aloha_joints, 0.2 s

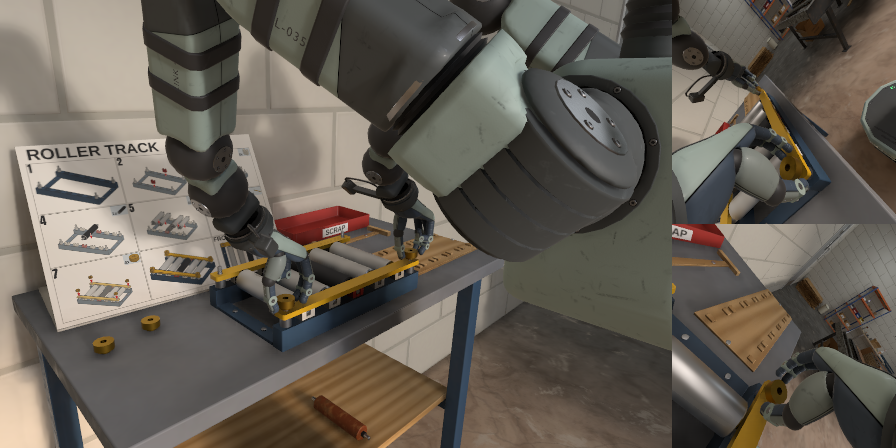R joints 131 -14 30 108 55 -35 99, 418 -161 76, -1 0 -100, -8 -100 0, 35, tips 12 16 104, 20 64 105, 6 64 105, -9 34 55. L joints 134 24 8 116 -15 -23 -92, 417 139 75, -1 0 -100, -6 100 0, 36, tips 13 -15 104, 20 -64 105, 5 -63 106, -8 -34 55. Torso joints 713. Base. Camera -49 521 375, 67 -69 -29, -71 -70 2
[2.344, 0.416, 0.146, 2.024, -0.261, -0.396, -1.603, 0.45, 0.013, -0.015, 0.104, 0.020, -0.064, 0.105, 0.005, -0.063, 0.106, -0.008, -0.034, 0.055, 2.287, -0.241, 0.530, 1.892, 0.966, -0.611, 1.730, 0.44, 0.012, 0.016, 0.104, 0.020, 0.064, 0.105, 0.006, 0.064, 0.105, -0.009, 0.034, 0.055, 0.713, 0.000, 0.000, 0.000]

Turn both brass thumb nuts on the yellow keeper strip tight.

[2.407, 0.453, 0.157, 2.220, -0.166, 0.035, -1.239, 0.45, 0.012, -0.014, 0.104, 0.020, -0.064, 0.105, 0.005, -0.063, 0.106, -0.008, -0.034, 0.055, 2.361, -0.226, 0.559, 2.116, 0.914, -0.239, 1.482, 0.45, 0.012, 0.016, 0.104, 0.020, 0.063, 0.105, 0.006, 0.064, 0.105, -0.009, 0.034, 0.055, 0.713, 0.000, 0.000, 0.000]
